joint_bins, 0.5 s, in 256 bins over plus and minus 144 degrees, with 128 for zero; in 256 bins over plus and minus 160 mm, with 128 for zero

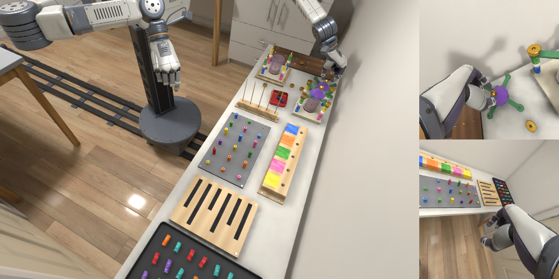R joints 97 54 -92 130 -121 91 -89, 485 -193 1010, 0 0 -100, 97 -26 0, 17, tips 15 24 125, 15 69 126, 6 43 74, -10 40 66, -22 39 60. L joints 87 49 -106 62 64 -50 62, 706 468 869, 0 -1 -100, -84 -54 0, 13, tips 15 -28 124, 15 -67 126, 6 -44 74, -10 -40 66, -21 -39 60. Torso joints 675. Base. Camera 1014 -471 1517, -44 38 -81, 61 79 4

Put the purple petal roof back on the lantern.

128 128 128 128 128 128 128 47 128 128 128 128 128 128 128 128 128 128 128 128 128 128 128 127 128 128 127 128 129 128 30 128 127 128 128 130 128 128 128 128 128 128 128 128 128 128 128 128 128 128
